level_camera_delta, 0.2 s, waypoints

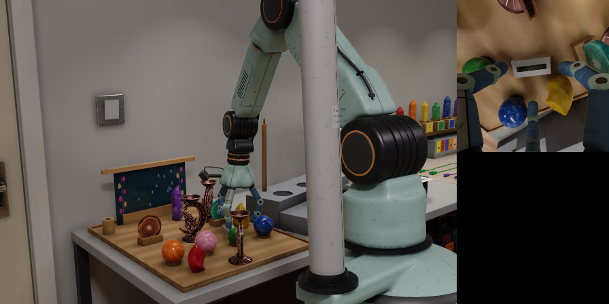R 11 416 1289, -7 100 0, 36 3 93, 78, tips 0 -47 147, 41 23 147, -40 24 147. Base. Camera 469, 0 18 98, 100 2 0

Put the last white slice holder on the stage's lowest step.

R505500502499490502503t500498500i501501500m498501500 B500500500
